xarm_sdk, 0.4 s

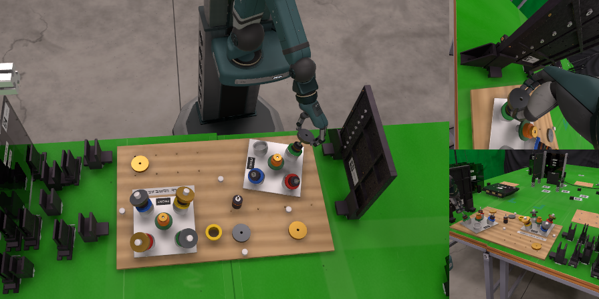R 466 101 125, 9 -23 -97, 84 54 -5, 49, tips 15 15 124, 22 79 125, 4 79 125. Base. Camera 1157 -405 1448, -46 15 -88, 22 97 6
arm.set_servo_cartesian([466.4, 100.9, 125.4, -177.1, 13.7, 123.2])
arm.set_gripper_position(436)
arm.move_thumb(15.1, 14.8, 124.3)
arm.move_index(21.7, 78.5, 125.3)
arm.move_middle(4.0, 79.5, 125.4)
base.move(0.0, 0.0, 0.0)

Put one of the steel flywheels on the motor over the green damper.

arm.set_servo_cartesian([467.2, 96.7, 123.1, -175.9, 15.6, 126.2])
arm.set_gripper_position(305)
arm.move_thumb(15.7, 33.7, 121.3)
arm.move_index(20.3, 65.9, 123.3)
arm.move_middle(4.4, 72.4, 124.1)
